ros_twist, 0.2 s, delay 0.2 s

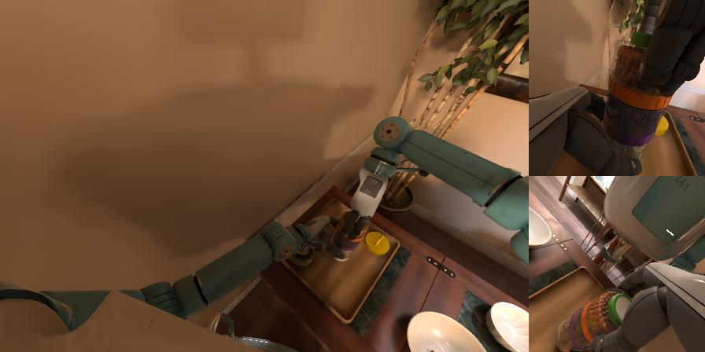R 436 -101 160, 0 0 -100, -94 33 0, 63, tips 15 7 124, 21 85 126, 4 85 126. L 435 -94 50, 0 -79 -62, -100 0 0, 61, tips 15 -9 124, 21 -85 125, 4 -85 125. Base. Camera 101 25 622, 65 22 -72, 31 -95 0

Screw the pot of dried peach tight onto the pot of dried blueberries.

right_twist: {linear: {x: -0.001, y: 0.003, z: -0.003}, angular: {x: -0.01, y: 0.00, z: -1.52}}
right_gripper: {position: 0.045}
right_thumb: {thumb_x: 0.006, thumb_y: 0.084, thumb_z: -0.017}
right_index: {index_x: 0.002, index_y: -0.058, index_z: -0.010}
right_middle: {middle_x: 0.002, middle_y: -0.033, middle_z: -0.006}
left_twist: {linear: {x: 0.000, y: 0.000, z: 0.000}, angular: {x: 0.00, y: 0.00, z: 0.00}}
left_gripper: {position: 0.046}
left_thumb: {thumb_x: 0.000, thumb_y: 0.000, thumb_z: 0.000}
left_index: {index_x: 0.000, index_y: 0.000, index_z: 0.000}
left_middle: {middle_x: 0.000, middle_y: 0.000, middle_z: 0.000}
cmd_vel: {linear: {x: 0.000, y: 0.000}, angular: {z: 0.00}}
